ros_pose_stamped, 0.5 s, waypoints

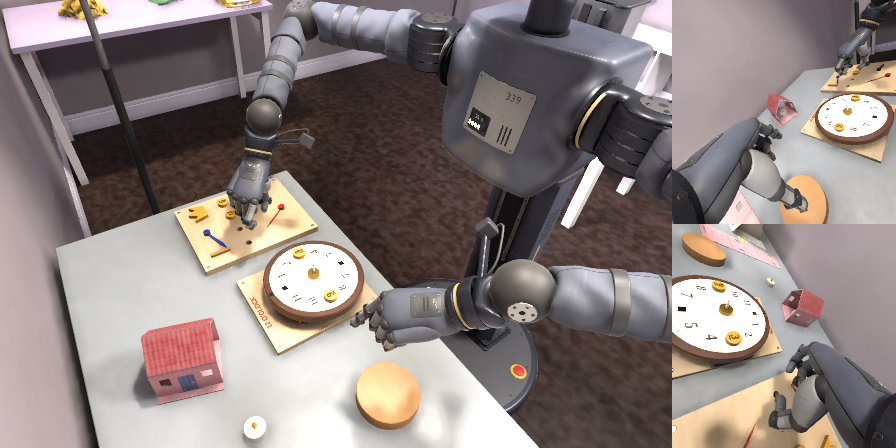R 501 -256 70, 0 0 -100, 80 61 0, 22, tips 17 21 106, 16 73 108, 7 44 74, -10 40 66, -22 39 59. L 487 161 155, -1 -28 -96, -79 60 -16, 65, tips 15 7 124, 15 -102 125, 6 -44 74, -10 -40 66, -22 -39 59. Base. Camera 787 428 726, -43 -60 -68, -82 58 1
right_pose: {position: {x: 0.5011, y: -0.2563, z: 0.0702}, orientation: {x: 0.444, y: 0.896, z: 0.001, w: 0.001}}
right_gripper: {position: 0.0221}
right_thumb: {thumb_x: 0.0166, thumb_y: 0.0213, thumb_z: 0.1063}
right_index: {index_x: 0.0164, index_y: 0.0730, index_z: 0.1080}
right_middle: {middle_x: 0.0066, middle_y: 0.0437, middle_z: 0.0742}
right_ring: {ring_x: -0.0098, ring_y: 0.0404, ring_z: 0.0659}
right_little: {little_x: -0.0215, little_y: 0.0390, little_z: 0.0593}
left_pose: {position: {x: 0.4866, y: 0.1613, z: 0.1555}, orientation: {x: 0.432, y: -0.891, z: 0.123, w: 0.067}}
left_gripper: {position: 0.0652}
left_thumb: {thumb_x: 0.0150, thumb_y: 0.0075, thumb_z: 0.1244}
left_index: {index_x: 0.0151, index_y: -0.1016, index_z: 0.1250}
left_middle: {middle_x: 0.0061, middle_y: -0.0438, middle_z: 0.0743}
left_ring: {ring_x: -0.0102, ring_y: -0.0400, ring_z: 0.0659}
left_little: {little_x: -0.0217, little_y: -0.0394, little_z: 0.0594}
base: {forward: 0.0000, left: 0.0000, turn_left: 0.000}

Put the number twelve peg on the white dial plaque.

right_pose: {position: {x: 0.5221, y: -0.3759, z: 0.0340}, orientation: {x: 0.448, y: 0.894, z: 0.000, w: 0.000}}
right_gripper: {position: 0.0223}
right_thumb: {thumb_x: 0.0166, thumb_y: 0.0214, thumb_z: 0.1063}
right_index: {index_x: 0.0164, index_y: 0.0729, index_z: 0.1080}
right_middle: {middle_x: 0.0066, middle_y: 0.0437, middle_z: 0.0743}
right_ring: {ring_x: -0.0098, ring_y: 0.0404, ring_z: 0.0661}
right_little: {little_x: -0.0213, little_y: 0.0390, little_z: 0.0593}
left_pose: {position: {x: 0.4868, y: 0.1615, z: 0.1550}, orientation: {x: 0.432, y: -0.891, z: 0.123, w: 0.067}}
left_gripper: {position: 0.0655}
left_thumb: {thumb_x: 0.0149, thumb_y: 0.0076, thumb_z: 0.1248}
left_index: {index_x: 0.0150, index_y: -0.1017, index_z: 0.1250}
left_middle: {middle_x: 0.0061, middle_y: -0.0438, middle_z: 0.0742}
left_ring: {ring_x: -0.0102, ring_y: -0.0400, ring_z: 0.0658}
left_little: {little_x: -0.0214, little_y: -0.0395, little_z: 0.0594}
base: {forward: 0.0000, left: 0.0000, turn_left: -0.001}
